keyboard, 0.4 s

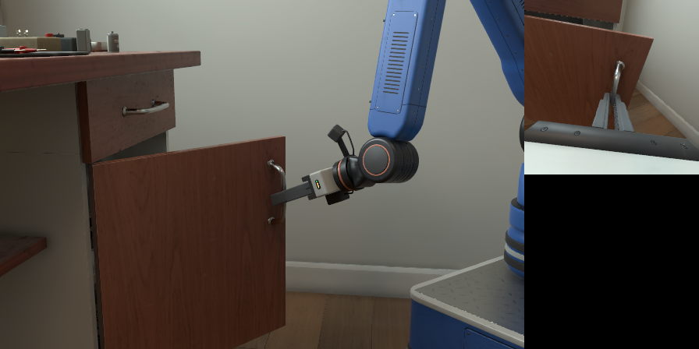R 36 322 1258, -71 40 57, 63 1 78, 11. Camera 794, 0 21 98, 100 1 0

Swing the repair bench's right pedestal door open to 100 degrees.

> d46 s79 k2 e10 l3 x11
